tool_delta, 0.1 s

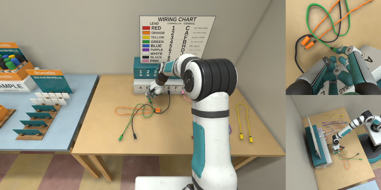R 69 657 632, -23 97 8, 4 -8 100, 22, tips 0 24 107, 23 -8 147, 14 20 147, 4 -7 126, 23 9 80. Base. Head 0 45. Camera 1557, 0 71 71, 100 0 0

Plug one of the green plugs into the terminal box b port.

R499493499489500536508t500504492i500500500m500500500r506493489l497497512
